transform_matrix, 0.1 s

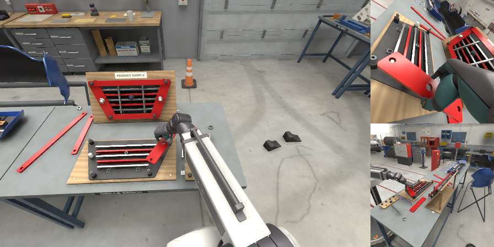R 569 257 92, 1 -2 -100, 50 87 -1, 29, tips 15 11 122, 15 79 123, 7 33 71, -8 28 65, -16 30 56. Base. Head -3 47. Camera 33 168 803, 68 -4 -73, -5 -100 0
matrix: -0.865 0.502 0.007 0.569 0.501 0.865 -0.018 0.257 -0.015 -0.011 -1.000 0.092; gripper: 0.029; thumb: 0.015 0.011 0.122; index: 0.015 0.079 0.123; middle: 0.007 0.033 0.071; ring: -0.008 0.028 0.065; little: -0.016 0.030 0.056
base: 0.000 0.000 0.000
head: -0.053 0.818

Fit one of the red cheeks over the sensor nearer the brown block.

matrix: -0.916 0.402 0.002 0.541 0.402 0.916 -0.008 0.281 -0.005 -0.007 -1.000 0.086; gripper: 0.014; thumb: 0.016 0.024 0.120; index: 0.016 0.064 0.122; middle: 0.007 0.032 0.071; ring: -0.008 0.028 0.064; little: -0.016 0.031 0.058
